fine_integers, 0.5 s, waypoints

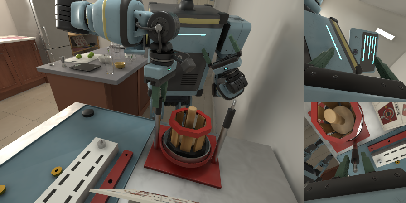R 444 -156 1104, 0 0 -100, 82 -57 0, 34. L 193 113 1234, -18 -58 79, 57 59 56, 110. Base. Camera 850 -213 1337, -86 7 -50, 7 100 3
44371,-15587,110378,27778,14598,-6,3358,19313,11274,123414,6658,310,-6570,11000,0,0,0

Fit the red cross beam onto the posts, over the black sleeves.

44620,-17681,116168,26741,16432,25,5358,19310,11262,123401,6659,307,-6569,11000,-8,-16,-3
